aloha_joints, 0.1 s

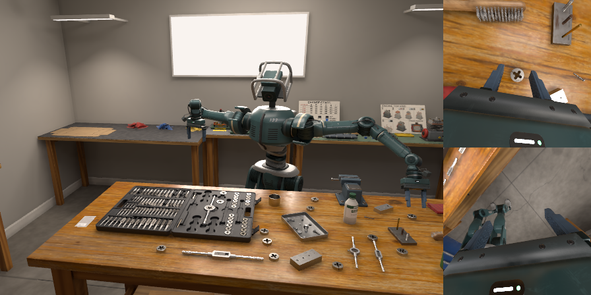R joints 136 88 -111 126 107 -109 41, 301 -368 241, 0 1 -100, 0 -100 -1, 110. L joints 74 121 -108 64 140 -43 128, 120 810 70, 47 24 -85, 46 -89 1, 54. Torso joints 453. Base. Camera 1715 897 756, -76 -58 -29, -60 80 -1
[1.291, 2.106, -1.881, 1.116, 2.445, -0.746, 2.238, 0.49, 2.381, 1.538, -1.938, 2.203, 1.869, -1.904, 0.712, 1.00, 0.453, 0.000, 0.000, 0.000]

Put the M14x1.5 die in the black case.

[1.314, 2.094, -1.931, 1.122, 2.451, -0.700, 2.250, 0.49, 2.381, 1.538, -1.938, 2.203, 1.869, -1.904, 0.712, 1.00, 0.453, 0.000, 0.000, 0.000]
